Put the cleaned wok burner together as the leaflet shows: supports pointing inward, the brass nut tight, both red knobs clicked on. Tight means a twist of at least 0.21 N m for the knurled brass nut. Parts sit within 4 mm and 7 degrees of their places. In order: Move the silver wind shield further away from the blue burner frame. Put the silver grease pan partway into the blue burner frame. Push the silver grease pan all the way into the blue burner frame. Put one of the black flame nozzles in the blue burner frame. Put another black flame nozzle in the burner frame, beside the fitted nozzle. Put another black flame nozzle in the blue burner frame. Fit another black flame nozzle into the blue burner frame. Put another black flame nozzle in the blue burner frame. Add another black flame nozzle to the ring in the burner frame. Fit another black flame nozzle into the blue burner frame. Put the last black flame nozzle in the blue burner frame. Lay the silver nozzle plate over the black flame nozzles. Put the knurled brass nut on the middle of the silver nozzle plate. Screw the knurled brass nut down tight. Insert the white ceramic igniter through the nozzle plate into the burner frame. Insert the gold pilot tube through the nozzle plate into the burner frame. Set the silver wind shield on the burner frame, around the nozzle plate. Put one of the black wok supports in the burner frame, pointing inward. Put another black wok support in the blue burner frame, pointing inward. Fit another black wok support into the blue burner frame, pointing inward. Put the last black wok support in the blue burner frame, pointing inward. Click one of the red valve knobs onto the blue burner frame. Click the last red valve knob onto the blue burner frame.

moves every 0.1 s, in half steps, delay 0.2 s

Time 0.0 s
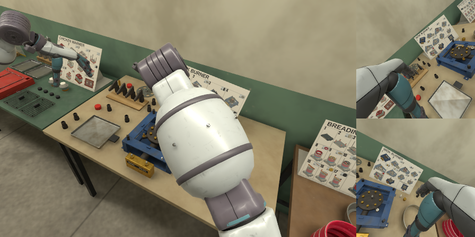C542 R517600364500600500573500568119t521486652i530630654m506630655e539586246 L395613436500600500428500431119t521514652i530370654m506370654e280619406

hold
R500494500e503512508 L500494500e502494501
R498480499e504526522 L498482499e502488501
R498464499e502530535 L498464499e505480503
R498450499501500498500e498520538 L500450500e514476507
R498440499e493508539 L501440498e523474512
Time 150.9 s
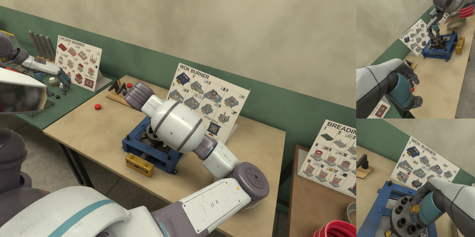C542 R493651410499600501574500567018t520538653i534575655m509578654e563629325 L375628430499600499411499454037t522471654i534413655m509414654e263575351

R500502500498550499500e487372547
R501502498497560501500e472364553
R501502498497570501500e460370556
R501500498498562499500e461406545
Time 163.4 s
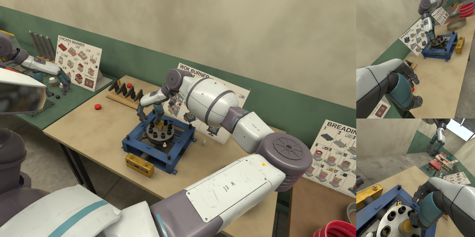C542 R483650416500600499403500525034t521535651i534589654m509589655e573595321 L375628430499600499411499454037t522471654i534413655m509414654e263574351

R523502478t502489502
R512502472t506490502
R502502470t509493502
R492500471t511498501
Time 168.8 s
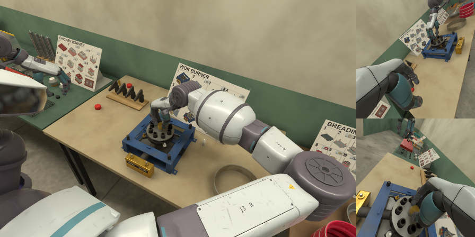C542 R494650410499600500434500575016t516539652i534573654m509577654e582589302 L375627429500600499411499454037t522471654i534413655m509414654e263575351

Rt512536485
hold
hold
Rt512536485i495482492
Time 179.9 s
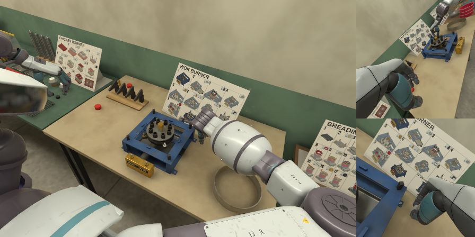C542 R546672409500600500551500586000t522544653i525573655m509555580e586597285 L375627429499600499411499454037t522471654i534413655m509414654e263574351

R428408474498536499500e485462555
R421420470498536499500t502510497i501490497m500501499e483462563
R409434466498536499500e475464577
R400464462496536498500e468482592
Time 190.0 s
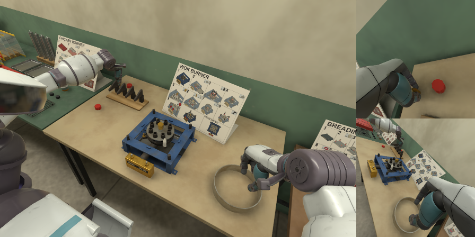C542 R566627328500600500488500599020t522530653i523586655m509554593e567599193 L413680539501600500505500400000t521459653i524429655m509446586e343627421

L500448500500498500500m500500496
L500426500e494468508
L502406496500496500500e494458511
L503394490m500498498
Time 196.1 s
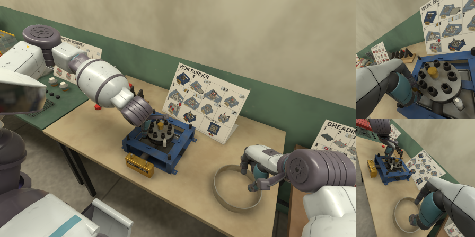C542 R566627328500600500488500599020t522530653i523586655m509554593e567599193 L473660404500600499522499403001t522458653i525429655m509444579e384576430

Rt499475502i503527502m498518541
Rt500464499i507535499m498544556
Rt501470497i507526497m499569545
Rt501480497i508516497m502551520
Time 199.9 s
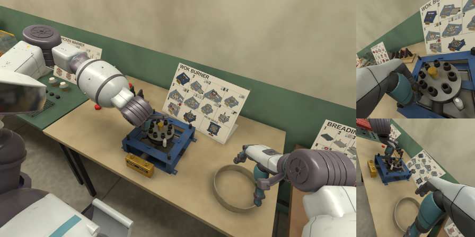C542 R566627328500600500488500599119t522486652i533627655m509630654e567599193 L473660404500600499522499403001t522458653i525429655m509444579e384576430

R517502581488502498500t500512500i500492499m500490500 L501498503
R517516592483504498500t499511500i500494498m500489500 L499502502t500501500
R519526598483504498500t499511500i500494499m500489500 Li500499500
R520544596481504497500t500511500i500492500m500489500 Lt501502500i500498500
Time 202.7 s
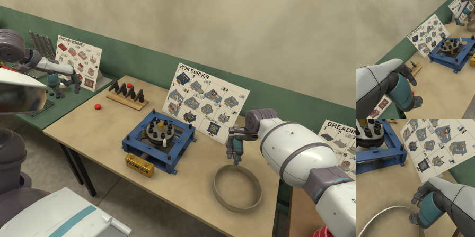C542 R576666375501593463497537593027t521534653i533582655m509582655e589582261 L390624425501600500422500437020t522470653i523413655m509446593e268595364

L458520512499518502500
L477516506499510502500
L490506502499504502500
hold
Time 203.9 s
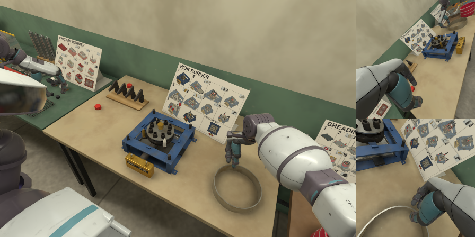C542 R576673375501593462497538593018t522538654i534575655m509577655e589585262 L374628428500600500412500453020t522470653i523413655m509446593e264600353

R498508499t500506500i500493500m500495500 L500500500
Rt500506499i500495499m500495499
Rt500501500i500497499m500494500
Rt500506498i499494498m500498499
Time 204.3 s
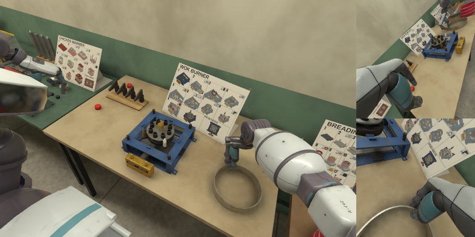C542 R576678375501593462497538593004t522544654i534567656m509570655e589587263 L375628429500600500412500453020t522470653i523413655m509446593e264600353

Rt501516495i498490497m500496497
Rt503525491i496486495m499493495
Rt503526490i496486494m499492495
Ri496485494m499491496
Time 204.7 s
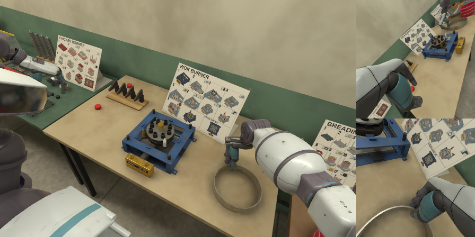C542 R576678375501593462497538593000t521545654i534565655m509566654e589587263 L375628429500600500412500453020t522470653i523413655m509446593e264600354

hold
hold
R500482500i496487495
R500462500e499486497
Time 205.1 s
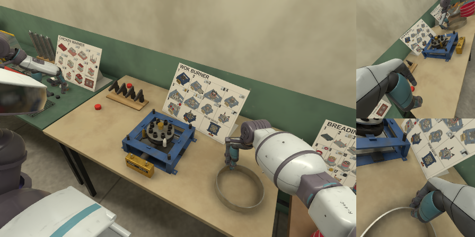C542 R576678375501593463497537593000t521547653i534563655m509566653e589587263 L375628429500600500412500453020t522470653i523413655m509446593e264600354

R499434502500494500500e499474493 Le500506500
R499412502500490500500e498472495
R499396502498488499500e499474493
R498384504498486499500e496466498
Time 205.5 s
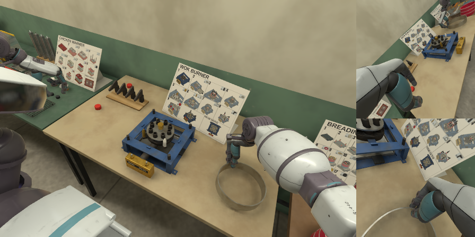C542 R576672375502593464496536593000t521547653i534563655m509566653e589584261 L375627429500600500412500453020t522470653i523413655m509446593e264600353

R491386504497486501500e496462507
R481388510497486501500
R457402523497486501500
R433422537496484500500
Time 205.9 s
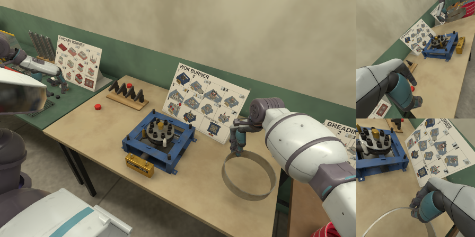C542 R576651376505594465487535593000t521547653i534563655m509566653e588578259 L375628429500600500412500453020t522470653i523413655m509446593e264601354

R412452547496484500500e493470569
R402476555498486499500e491468574
R398494553498486499500e489474578
R398498553498486499500e487482581
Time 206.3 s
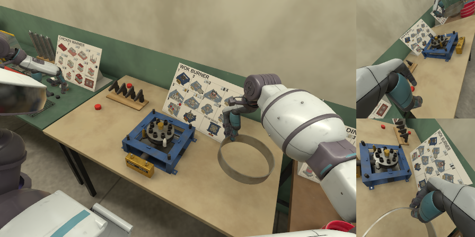C542 R564635382509593465477536591000t521547653i534563655m509566653e587573267 L375628428500600500412500453020t522470653i523413655m509446593e264601354

R397498555499486502500e483482584
R397500555499486502500t505525490
R397498555500486500500
R398498553498486499500e473488590
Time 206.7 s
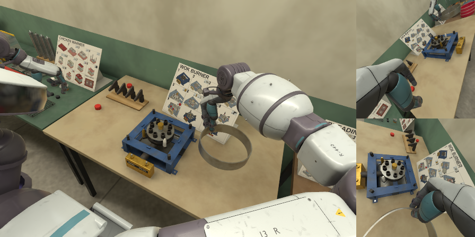C542 R543634393512593466469536588000t521547653i534563655m509566653e585569283 L375628429500600500412500453020t522470653i523413655m509446593e264601354

R398498553500486500500e469486590
R398496553500484500500e462480591
R398502553500484500500e460490590
R398500553500486500500e456490590
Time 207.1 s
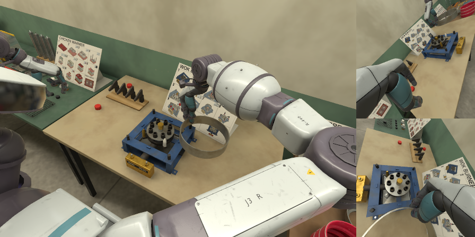C542 R523634404515593468460535585000t521547653i534563655m509566653e580566301 L375627429500600500412500453020t522470653i523413655m509446593e264600354

R399496556500486500500e451490590
R398500553498486499500e445496593
R398500553500486500500e442498589
R399508551500486500500e440500584
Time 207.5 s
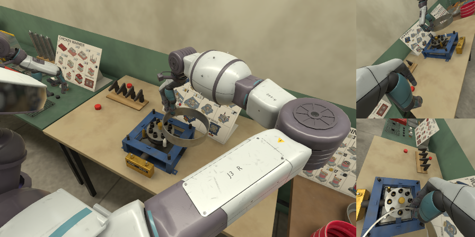C542 R503634415518594470451535580000t521547653i534563655m509566654e571564319 L375628429500600500412500453020t522470653i523413655m509446593e264601354

R410528548500486500500e441508580
R423552539500486500500e448522570
R454568523500486500500
R482574509500488500500
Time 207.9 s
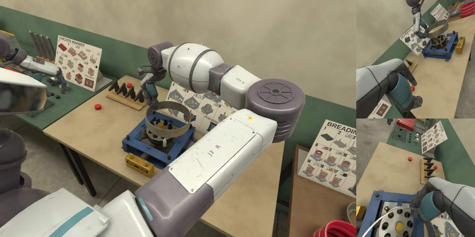C542 R483636426521594472443535575000t521547653i534563655m509566654e559565336 L375628429500600500412500453020t522470653i523413655m509446593e264601354

R501566498
R504546497
R503522499501500498500
hold
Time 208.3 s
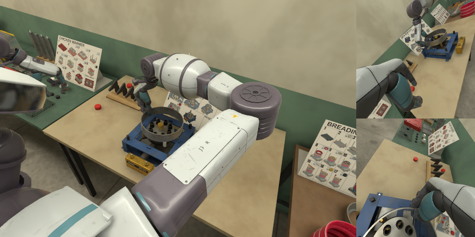C542 R477651429523594473437535570000t521547653i534563655m509566654e555573343 L375628429500600500412500453020t522470653i523413655m509446593e264601354

hold
hold
R500498500
R496498498499498497500
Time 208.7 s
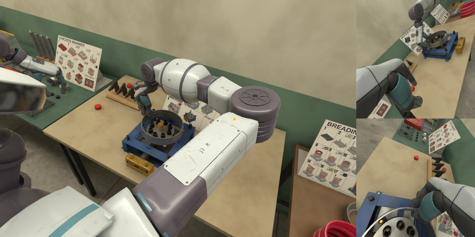C542 R477654429523594474438534570000t521547653i534563655m509566654e556575343 L375628429500600500412500453020t522470653i523413655m509446593e264601354

R494500495500498496500e497488501
R490502493e494486503
R491504491503500495500
R492502494
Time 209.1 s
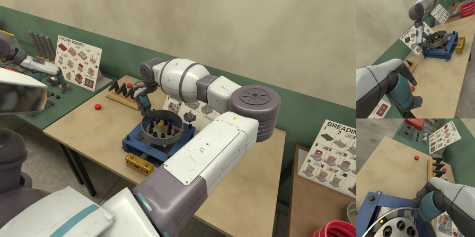C542 R476654429524594475437535570000t521547653i534563655m509566654e556574343 L375628429500600500412500453020t522470653i523413655m509446593e264601354

R497508494
R496508498
R500510500
R500510500t506525490
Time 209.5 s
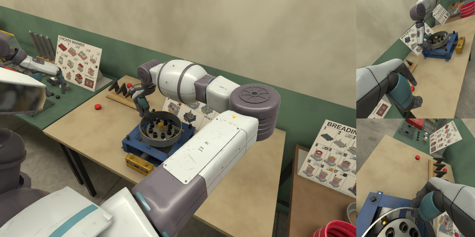C542 R475655428525594476438534570000t521547653i534563655m509566654e555573343 L375628429500600500412500453020t522470653i523413655m509446593e264601354

R500510500499500497500
R498510499
R498510499
R500512500
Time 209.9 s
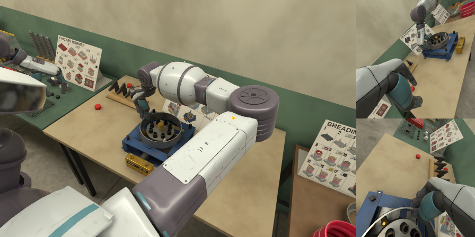C542 R475658428526594477438535570000t522547653i534563655m509566654e555574343 L375628429500600500412500453020t522470653i523413655m509446593e264601354

R500512500
hold
R500498500
hold
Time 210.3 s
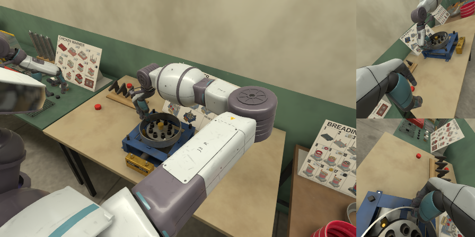C542 R475659428526594477438535570000t522547653i534563655m509566653e555575344 L375628429500600500412500453020t522470653i523413655m509446593e264601354

hold
R501500498
hold
hold
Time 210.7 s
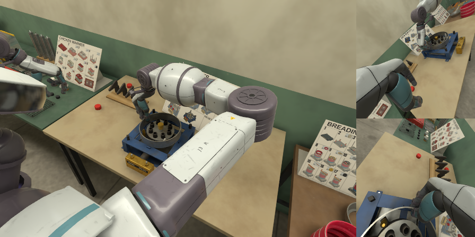C542 R475659428526594476438535570000t522547653i534563655m509566653e555575344 L375628429500600500412500453020t522470653i523413655m509446593e264601354

R503498499499500502500
R504494497501502507500
R505492496502502510500
R502498496
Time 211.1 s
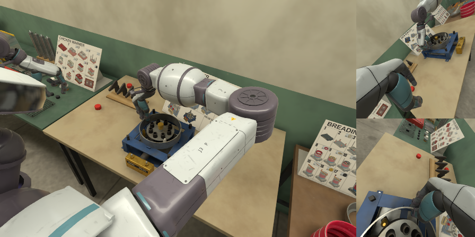C542 R475659427525594476438534570000t522547653i534563655m509566654e555575343 L375628429500600500412500453020t522470653i523413655m509446593e264601354

R501506498499500502500
R499512502
R499508502
R500498500
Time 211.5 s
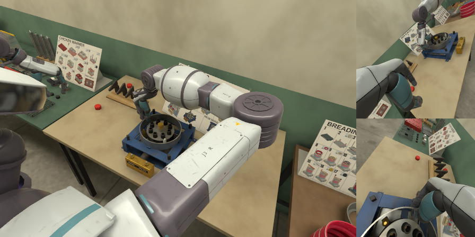C542 R475659427520595477437530571000t522547653i534563655m509566653e558577341 L375628429500600500412500453020t522470653i523413655m509446593e264601354

hold
hold
hold
hold
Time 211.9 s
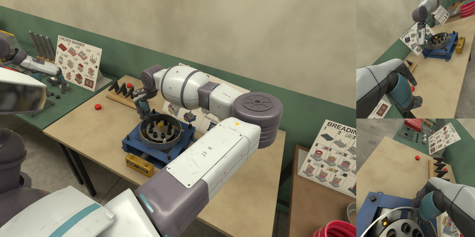C542 R475659427521595477437531571000t522547653i534563655m509566653e558578341 L375628429500600500412500453020t522470653i523413655m509446593e264601354

hold
R500500500500500500500t503518494i498491496m499494497
R500498500t501505498i499497499m500498499
Rt500499500i500501500m500501500
hold
Ri500501500m500501500
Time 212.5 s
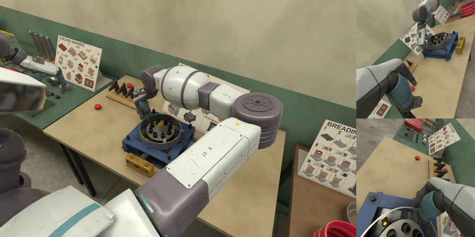C542 R475659427520595478437530571000t522547653i534564655m508566653e558578341 L375628429500600500412500453020t522470653i523413655m509446593e264601354

Rt500500499m500501500
Rt500497500i499503500m500504500
R500498500t500493499i500512500m500508500
R500482500t500490500i499512499m500511501
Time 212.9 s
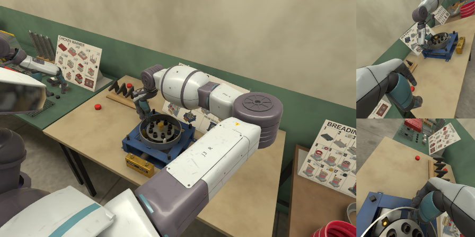C542 R475659427521595477437531571002t521544653i534566656m509568654e558578341 L375628429500600500412500453020t522470653i523413655m509446593e264601354

R499466506t500489500i500514499m500512501
R491456529502498501500t500493501
R484458557504494505500t500498500
R477470587507488508500t500501500e459508544
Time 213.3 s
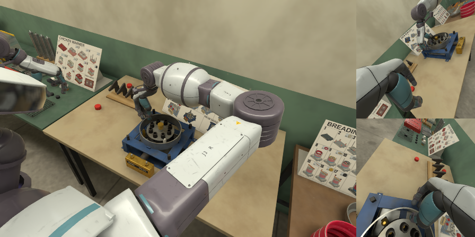C542 R475655428521595477437531571026t521533653i533580654m509581654e558576341 L375628429500600500412500453020t522470653i523413655m509446593e264601354

R473486603511484510500e454524548
R471496611511480513500e447538554
R471498611511480513500e444546552
R473498612513480514500e435544556
